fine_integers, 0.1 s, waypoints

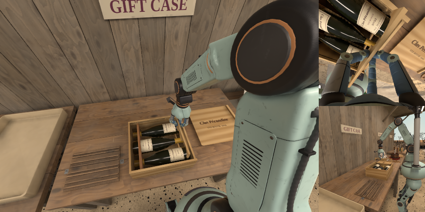R 391 23 993, -6 0 -100, 0 -100 0, 2, tips 0 -14 146, 5 4 145, -5 4 145. Base. Camera 46 196 1563, 65 -12 -75, -18 -98 0
39105,2324,99346,31372,2,-966,193,0,-1355,14589,548,434,14480,-470,428,14542,0,0,0

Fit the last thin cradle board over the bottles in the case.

39302,2288,98146,31402,8,-1370,2348,0,1072,13082,-2032,-1187,12196,2211,-1322,12067,2,17,1
